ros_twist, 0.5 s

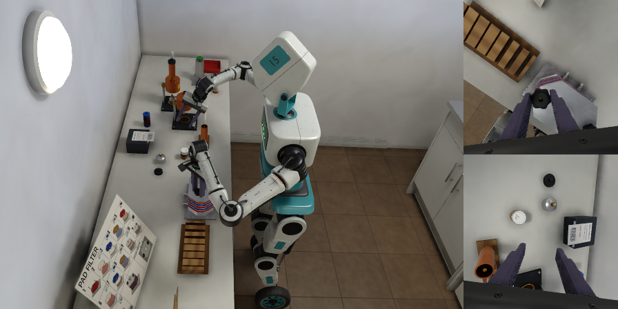R 508 -302 203, 40 -5 -92, 90 -17 40, 60. L 424 150 172, -1 0 -100, 70 -71 -1, 37. Base. Camera 416 1392 1553, -7 -73 -68, -100 3 7

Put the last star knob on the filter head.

right_twist: {linear: {x: 0.000, y: 0.000, z: 0.000}, angular: {x: 0.00, y: 0.00, z: 0.00}}
right_gripper: {position: 0.060}
left_twist: {linear: {x: -0.012, y: -0.010, z: -0.019}, angular: {x: -0.01, y: -0.01, z: 0.00}}
left_gripper: {position: 0.027}
cmd_vel: {linear: {x: 0.000, y: 0.000}, angular: {z: 0.000}}
